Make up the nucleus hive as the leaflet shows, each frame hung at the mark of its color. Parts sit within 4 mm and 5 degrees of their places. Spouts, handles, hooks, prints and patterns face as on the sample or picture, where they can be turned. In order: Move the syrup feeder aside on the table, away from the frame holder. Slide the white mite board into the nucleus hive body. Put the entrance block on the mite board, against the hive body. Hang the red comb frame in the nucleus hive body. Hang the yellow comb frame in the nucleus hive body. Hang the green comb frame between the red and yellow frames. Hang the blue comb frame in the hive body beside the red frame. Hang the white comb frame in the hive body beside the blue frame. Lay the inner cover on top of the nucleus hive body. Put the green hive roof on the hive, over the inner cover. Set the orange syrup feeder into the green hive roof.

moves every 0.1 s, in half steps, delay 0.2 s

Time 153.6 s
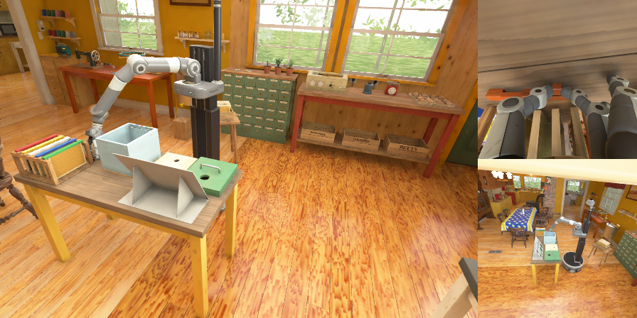C529 R272703614483589457587494452011t500481674i530598675m500515676r470599675e347569665

R517426556500498500500t500510497i500499500m500485494
R521428570t500513495m500481492r500497501
R527436581498496501500t500516494m500477490
R532446587t500519492i500499500m500474487
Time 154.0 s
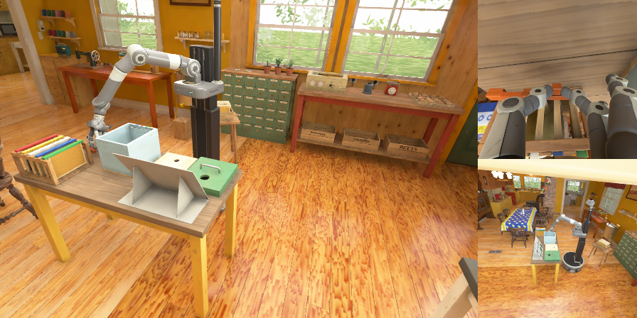C529 R274689623483589457588494452012t500480675i530597676m500516677r470595676e349553669

R542456589497496499500t500521491i500498500m500470485r500501499
R551462589497496499500t500523489m500467482
R560472584498496501500i500499500
R568480578498496501500
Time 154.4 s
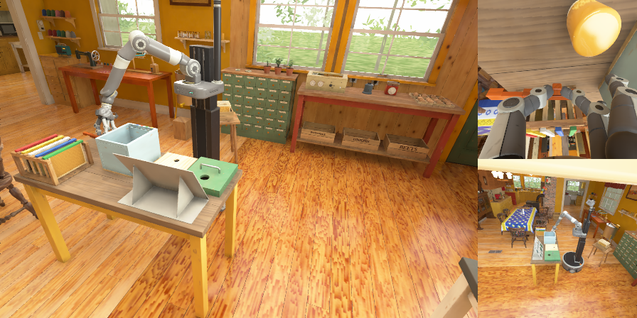C529 R282677641483588455589494454011t500481675i530595676m500516677r470593677e350535679

R578488571497494499500t500522490
R587496562497494499500
R595504547496494502500
R601510532496494502500t500520491m500470485
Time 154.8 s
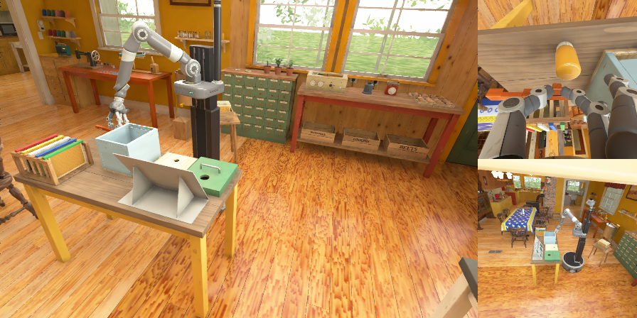C529 R297672658484587453590494457011t500481675i530594676m500516677r470594676e353524688

R603518518498496501500t500517492i500499501m500473487r500499501
R604522506497496499500t500512495i500497502m500481492r500497502
R604524493496494500500t500509497m500486495
R601526483496494502500t500509497i500499500r500499500
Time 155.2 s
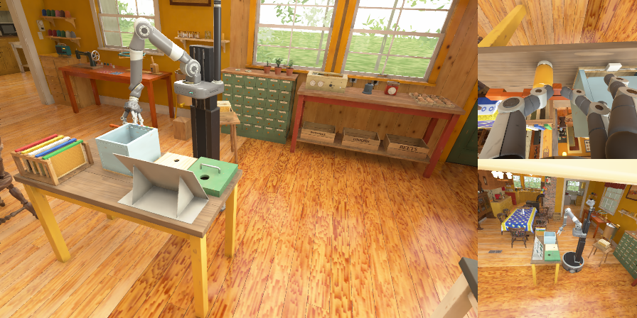C529 R319674665484585450592494461011t500481675i530594676m500516677r470594676e356520689

R597530476498496501500i500501499r500501499
R596534468496496500500
R591534459496494500500
R587536454
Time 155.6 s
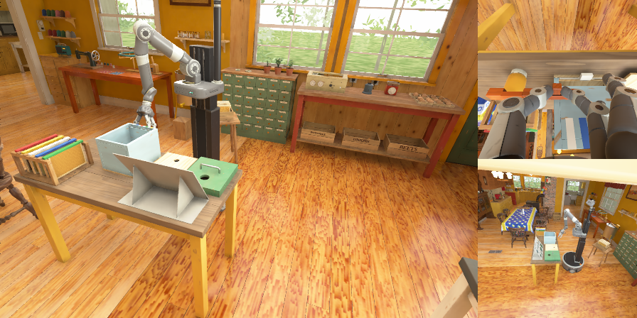C529 R341679662485584447593494464012t500480675i530592677m500516677r470592677e358524681

R583538447498496501500
R575538445496496502500t500511496i500501500m500484494r500502500
R558536446t500514494m500480491
R541530453t500516493m500477489
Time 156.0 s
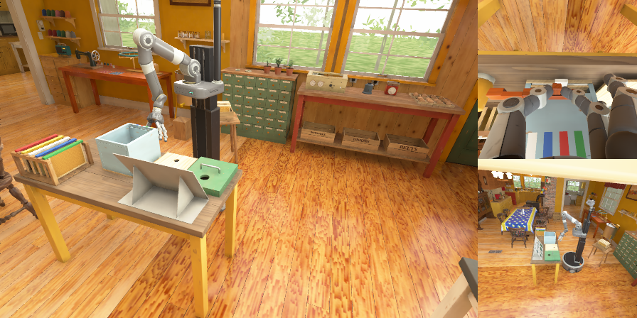C529 R361688651486583445594494468012t500480675i530593677m500516677r470593677e362534667

R522520464t500518492m500473487
R508512476t500517493m500475488r500499500
R502506486t500514494i500499500m500479490r500498500
R498502492t500509497i500498501m500487495r500498501
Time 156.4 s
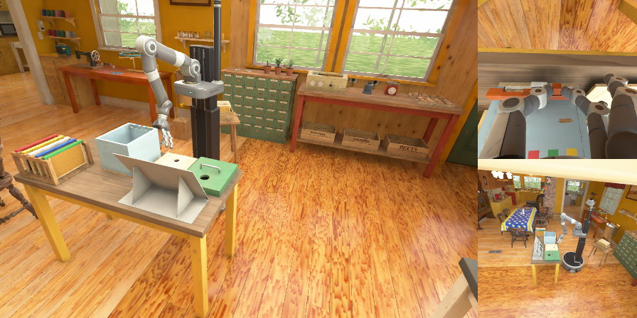C529 R370694641486582444595494468012t500481675i530594676m500516677r470595676e368542658

R498500496i500499500r500499500
R499500498
Ri500501500r500501500
hold
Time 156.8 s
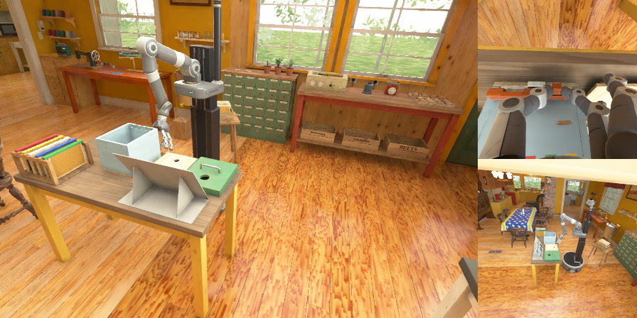C529 R370695638487582444595494468012t500480675i530593677m500516677r470593677e369542657

hold
R500502500498500501500
R498504496496502502500
R497506495495502503500
R496506493493502504500
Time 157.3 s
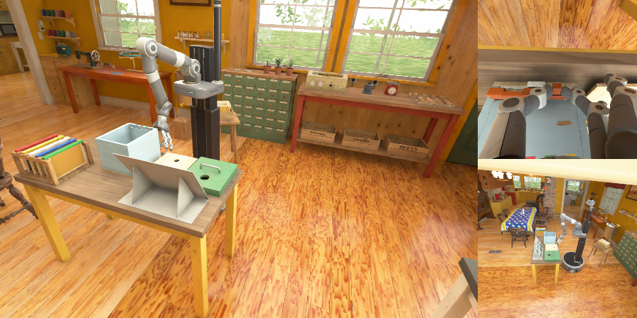C529 R370696638486581443595494468013t500480675i530594677m500516677r470594677e369543657

R496506493
R496504491
R497500490
R497498490504500500500
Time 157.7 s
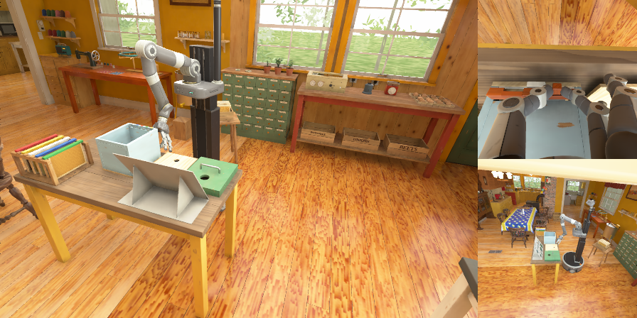C529 R370697636484579441594495467013t500480675i530594677m500516677r470594677e367547656

R497496490510500497500
R496494488513500496500t500511496i500500499m500484494r500500499
R495494489513500496500
R496496491512500496500t500514494m500481491
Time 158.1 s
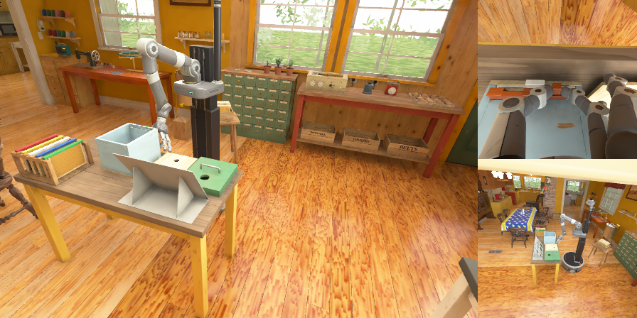C529 R369697634485582445594495467012t500480675i530594677m500516677r470594677e370544656

R497496490509500496500t500510496m500486494
R497496490
R496498491
R497500490
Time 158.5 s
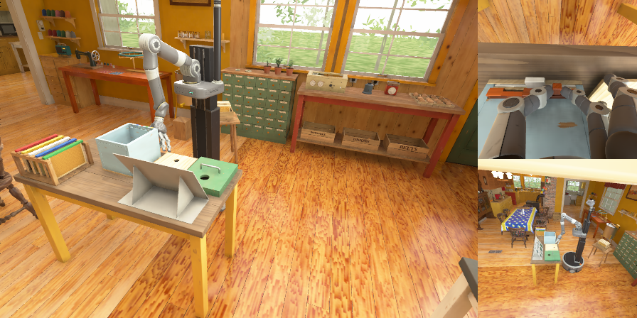C529 R368696632488586451594494467012t500480675i530594676m500516677r470594676e374538657

R497500490
R496500493t500512495m500482493
R497500495t500515494m500479491
Rt500517493m500475489
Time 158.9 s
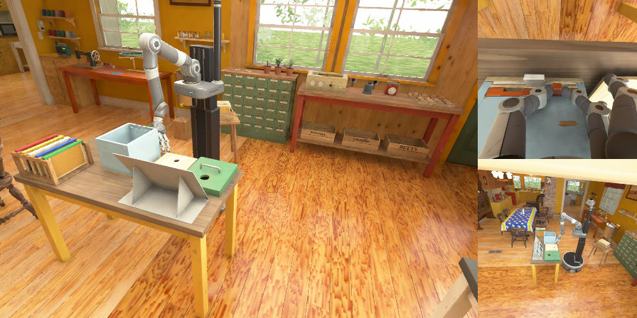C529 R367696630488586451594494467012t500480675i530594676m500516677r470594676e374537657

Rt500519491m500472486
Rt500521490m500468484
Rt500522489m500467482
R500500500500500500500
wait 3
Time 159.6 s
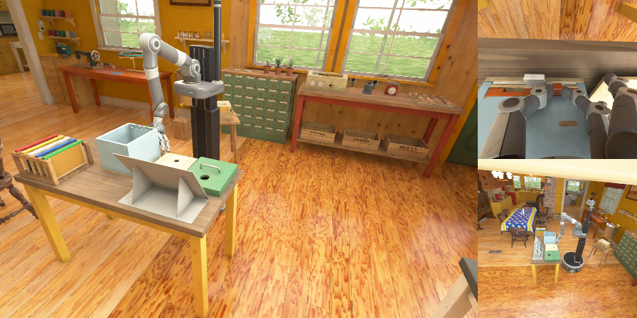C529 R367696630488587451594494467011t500481674i530594676m500516677r470594676e374537657

Rt500513495m500479491
R499500498t500502499m500496499
R498500496t500499500m500501500
Rt500498500m500502500
Rt500497500m500503500
Rt500496500m500503500
Rt500496500i500504498m500504500r500504498
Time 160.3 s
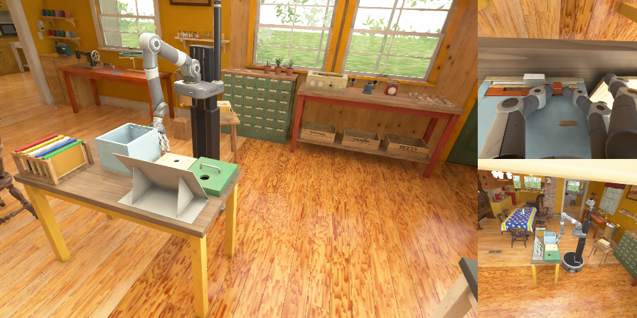C529 R367696630488587451594494467016t500479675i530594676m500518677r470594676e374537657

Rt500496500
Rt500496500
hold
hold
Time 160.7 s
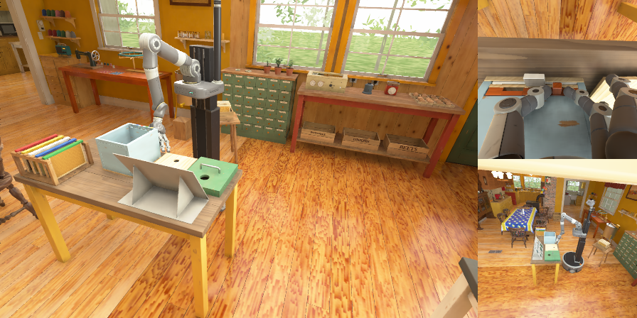C529 R367696630488587451594494467023t500476674i530597674m500522677r470597674e374537657

hold
R502494504
R504484513t500499501
R506474526t500497501i500527483r500527483
R504458538t500501500i500524485m500495499r500524485
R493444548t500499501i500521485m500500501r500521485
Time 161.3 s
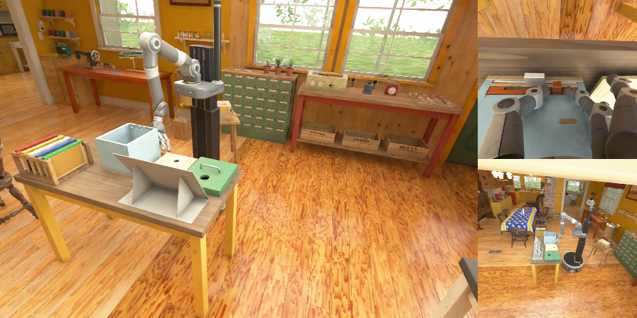C529 R368694631488587451594494467026t500474675i530598674m500523677r470598674e374536658

R468432556t500503500i500505496m500496499r500505495
R446424558500502500500t500500501i500504497m500504501
R432420556500504500500r500503497
R424420554502510499500r500503497
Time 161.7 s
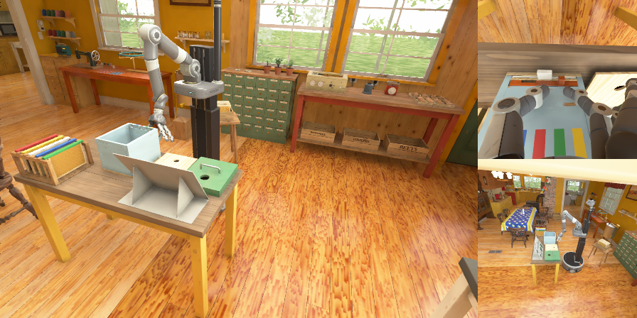C529 R365682641488586451594494467025t500473675i530623658m500521677r470620661e373524668

R421420548504524498500r500503497
R418418541506538495500r500503497
R419420531508550494500r500504497
R420426524508558494500r500505496
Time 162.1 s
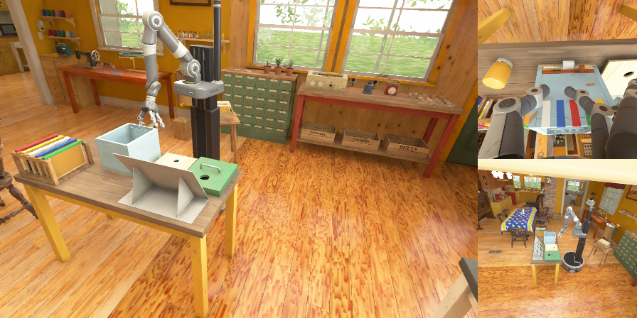C529 R349665653484587453590494458028t500473676i530625657m500524678r470617663e374507689

R428436516507562492500
R433446509504562491500r500505496
R438454502504562491500r500505496
R442460496504560489500
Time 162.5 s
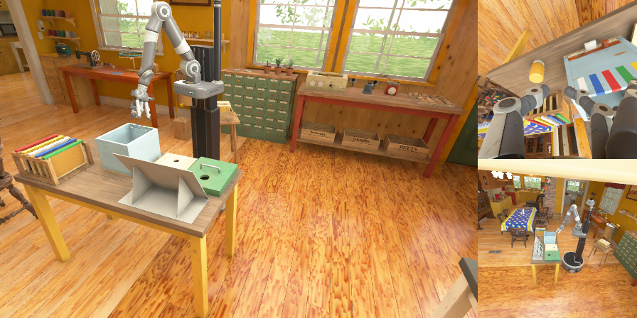C529 R332648660472590467565493424028t500473676i530625657m500524678r470620661e383495706

R446466491504560489500
R446472491502560490500
R449478487500560491500
R450482485497560490500
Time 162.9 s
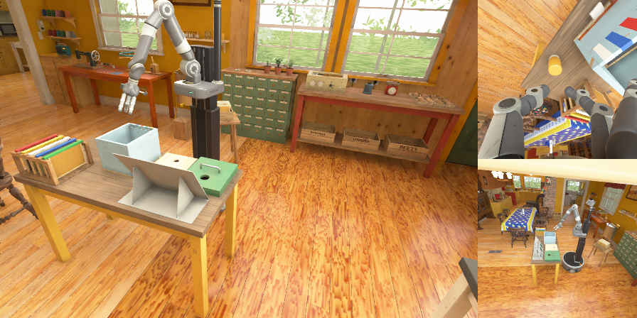C529 R320640660468593482528491405028t500473676i530625657m500524678r470624658e386494707

R450486485497560490500
R449492483497560490500
R450496480496560493500
R448500481495560494500
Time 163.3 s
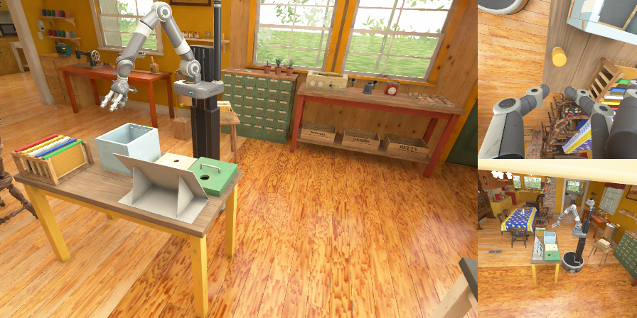C529 R308635658471596497475490404028t500473676i530625657m500524678r470625657e383497700

R446502482492558493500
R444506481490558494500
R441510480491560496500
R440512479492560497500
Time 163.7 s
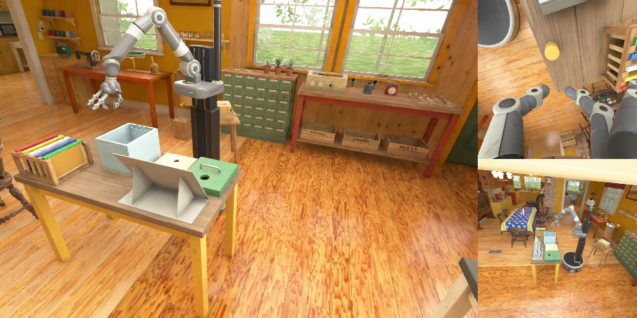C529 R296635654478597505434489426028t500473676i530625657m500524678r470625657e376504691

R437516478490558498500
R431518479488558499500
R427522479488560499500
R427524479489558501500
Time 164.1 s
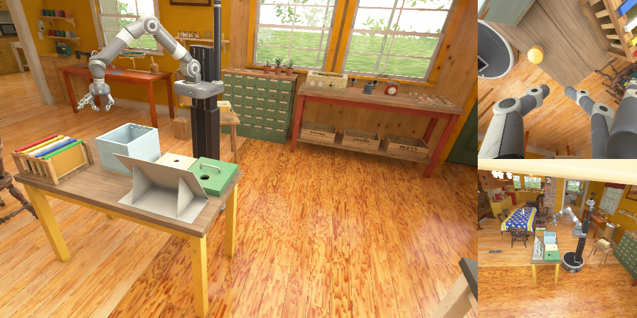C529 R283638649484599507407488465028t500473676i530625657m500524678r470625657e366515683

R429526479490552503500
R436522483491544504500
R448520486493534504500
R462514486495524503500
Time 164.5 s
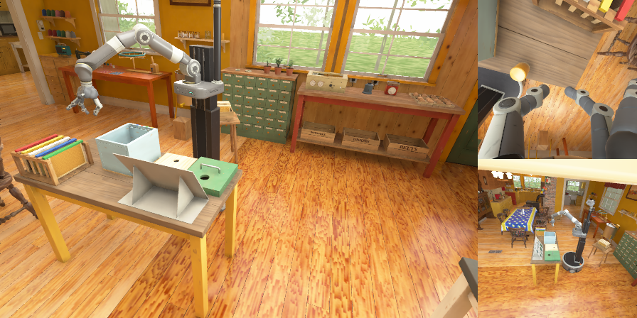C529 R267643645488599506401487509028t500473676i530625657m500524678r470625657e356530677

R475510490497516504500
R484506495497510504500
R491502496
R495500498498502501500
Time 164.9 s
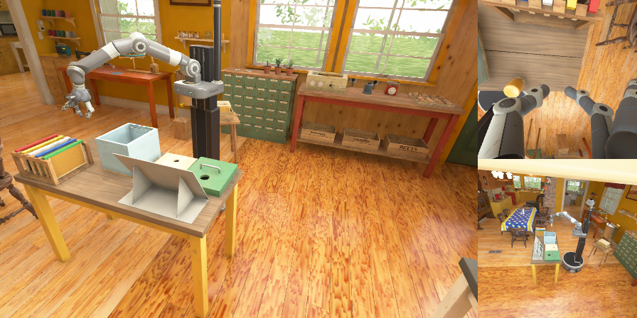C529 R258646642487599505406486530028t500473676i530625657m500524678r470625657e350540675

hold
hold
hold
B502500500
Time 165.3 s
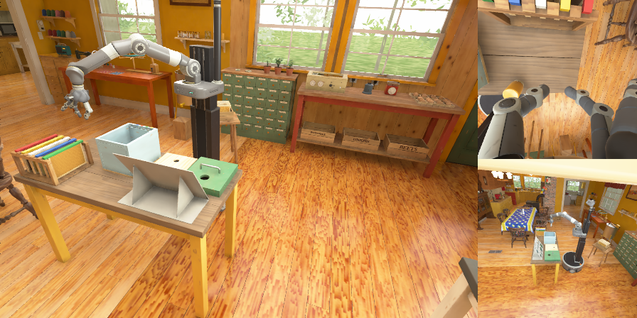C529 R256647641487599504407486533028t500473676i530625657m500524678r470625657e350542675

B509500500
B521500500
B533500500
B543500500
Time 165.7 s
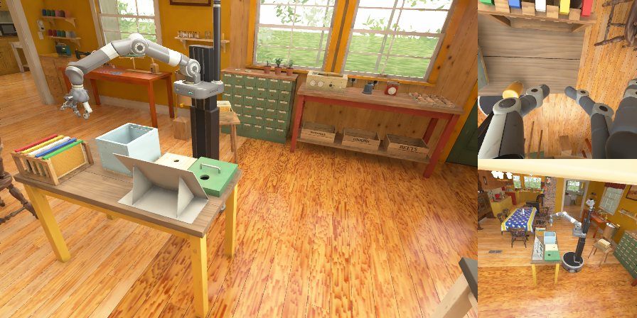C529 R255647640486599504407486533028t500473676i530625657m500524678r470625657e349542674

B552500500
B558500500
B562500500
B563500500
